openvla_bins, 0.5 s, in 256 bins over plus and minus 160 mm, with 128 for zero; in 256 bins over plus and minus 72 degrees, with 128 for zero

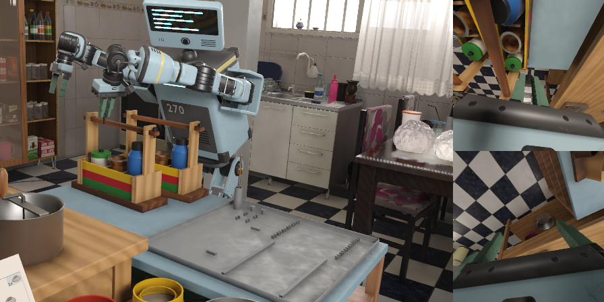R -702 -243 2022, -26 96 8, 59 22 -77, 110. L -420 -131 1683, -31 84 45, -70 12 -70, 15. Base. Camera 1397, 7 -97 -23

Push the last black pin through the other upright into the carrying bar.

128 128 128 128 128 128 255 77 86 193 128 119 125 0 128 128 128
